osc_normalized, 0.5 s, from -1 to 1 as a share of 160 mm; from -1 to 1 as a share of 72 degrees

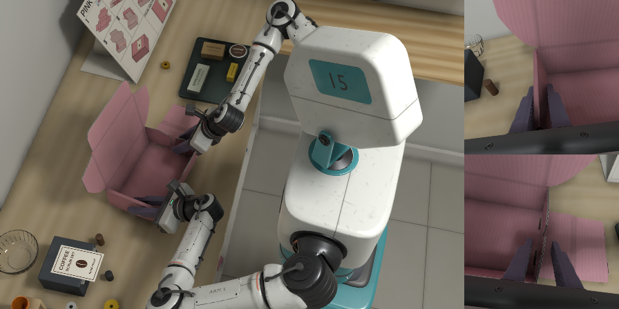R 492 -192 868, 57 -5 -82, -9 -100 0, 36. L 538 33 865, 83 -6 -55, -7 -100 0, 20. Base. Camera 83 718 2399, 14 -51 -85, -95 -30 2

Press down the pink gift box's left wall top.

[0.178, 0.004, 0.002, 0.000, 0.000, -0.024, 0.44, 0.001, 0.000, -0.054, 0.000, 0.000, 0.000, 0.69, 0.000, 0.000, 0.000]
